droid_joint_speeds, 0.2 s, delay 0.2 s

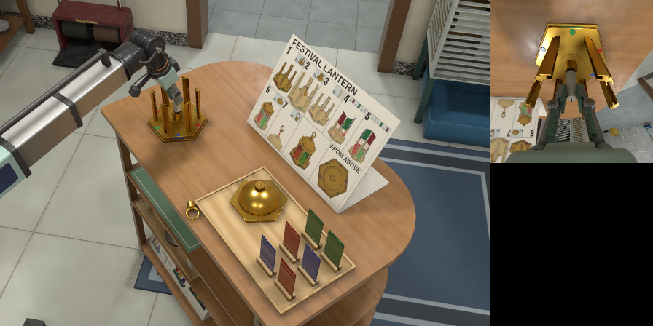R joints 29 96 144 144 -3 -79 11, 755 -405 929, 24 -20 -95, 64 77 0, 19. Torso joints 574. Camera -423 -776 2028, 66 9 -75, 16 -99 2

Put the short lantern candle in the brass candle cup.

[0.00, -0.04, -0.001, -0.001, 0.00, 0.04, 0.00, 0.86, 0.000]
